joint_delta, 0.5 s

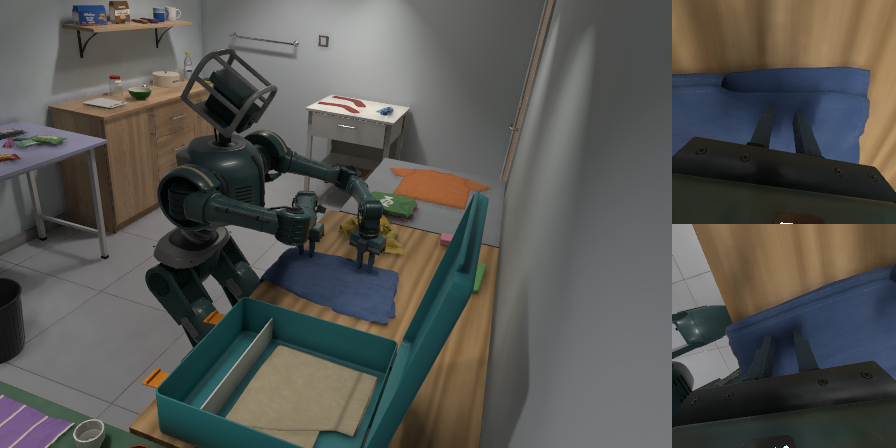R joints 89 1 -101 110 -98 72 21, 280 102 808, 0 15 -99, 100 -1 0, 27. L joints 73 29 -78 91 -105 94 138, 487 110 807, 1 0 -100, 98 -21 1, 27. Torso joints 300. Base. Camera 809 -1247 1646, -27 85 -45, 93 35 9

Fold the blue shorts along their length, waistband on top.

R501505497511496500504507 L516447501371499489426507 B500500500
